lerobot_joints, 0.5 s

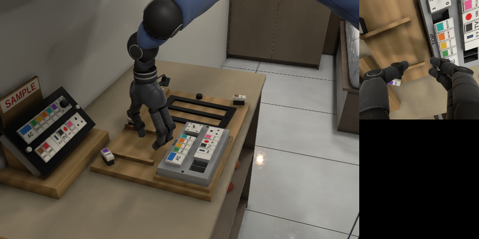R joints 125 6 -124 84 -64 38 19, 827 61 105, -2 0 -100, -85 53 1, 50, tips 0 -37 177, 15 35 178, -15 36 178. Torso joints 465. Base. Camera 587 877 697, 16 -83 -54, -98 -18 -1
{"j1.pos": 124.9, "j2.pos": 6.0, "j3.pos": -123.9, "j4.pos": 84.4, "j5.pos": -64.2, "j6.pos": 37.9, "j7.pos": 18.5, "grip.pos": 33, "thumb_x.pos": 0.0, "thumb_y.pos": -37.0, "thumb_z.pos": 176.6, "index_x.pos": 15.2, "index_y.pos": 35.4, "index_z.pos": 177.8, "middle_x.pos": -15.2, "middle_y.pos": 35.7, "middle_z.pos": 177.6, "t1.pos": 464.9, "forward.pos": 0.0, "left.pos": 0.0, "turn_left.pos": 0.0}

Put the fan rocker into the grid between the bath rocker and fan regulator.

{"j1.pos": 119.7, "j2.pos": -4.1, "j3.pos": -129.8, "j4.pos": 61.0, "j5.pos": -67.4, "j6.pos": 45.4, "j7.pos": 17.3, "grip.pos": 33, "thumb_x.pos": 0.0, "thumb_y.pos": -37.0, "thumb_z.pos": 176.7, "index_x.pos": 15.2, "index_y.pos": 35.2, "index_z.pos": 177.8, "middle_x.pos": -15.2, "middle_y.pos": 35.9, "middle_z.pos": 177.6, "t1.pos": 466.0, "forward.pos": 0.0, "left.pos": 0.0, "turn_left.pos": 0.0}
